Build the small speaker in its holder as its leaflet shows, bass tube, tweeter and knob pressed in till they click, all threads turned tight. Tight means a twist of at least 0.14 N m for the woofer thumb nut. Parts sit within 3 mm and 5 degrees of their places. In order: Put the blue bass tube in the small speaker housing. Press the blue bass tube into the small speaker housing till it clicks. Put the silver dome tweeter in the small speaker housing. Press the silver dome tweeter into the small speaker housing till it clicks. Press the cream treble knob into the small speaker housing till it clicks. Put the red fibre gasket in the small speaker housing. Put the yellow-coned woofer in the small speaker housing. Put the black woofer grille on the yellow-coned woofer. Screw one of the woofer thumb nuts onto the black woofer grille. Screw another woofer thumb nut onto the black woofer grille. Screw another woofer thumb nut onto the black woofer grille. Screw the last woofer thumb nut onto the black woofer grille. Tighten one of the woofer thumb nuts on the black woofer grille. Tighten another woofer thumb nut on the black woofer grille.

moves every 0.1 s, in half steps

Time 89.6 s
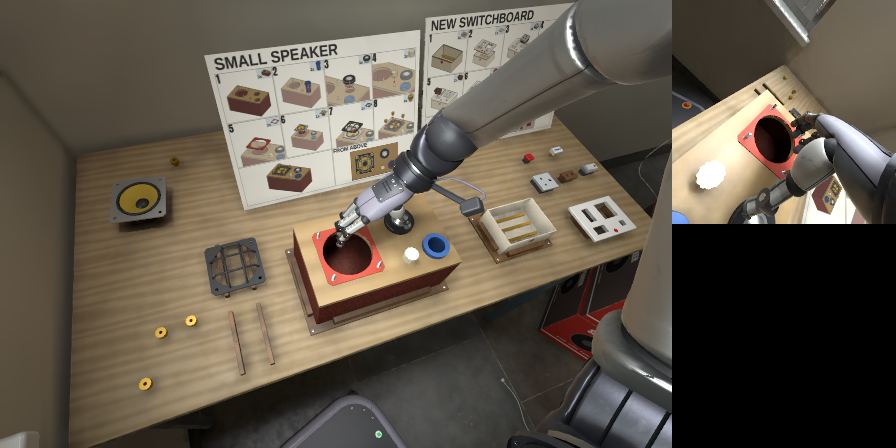C558 R527620320508599493405505468081t513476595i515603594m503595597r488581599e558512296

Ri502507496m500515494
Rr502509494
R497494499t500502502i501496502m500498502r501499502
R494476500t500502502i501498502m500499501r500497503
R485456506t500504503i500497503m500499501
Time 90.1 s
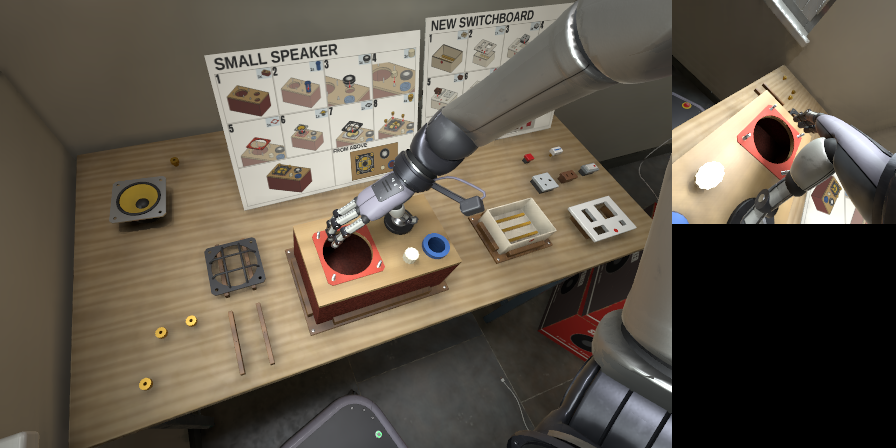C558 R527619320508599493405505468081t513470591i517607592m503608593r490608590e558512296

R463442520501506502500t500501501i500501499
R437440536501514504500t500502501i500499500m500498501e467486474
R412452549504520505500i500499501
R398470559504524505500m500499500
R389484562505528507500t500503502i500497502m500499500
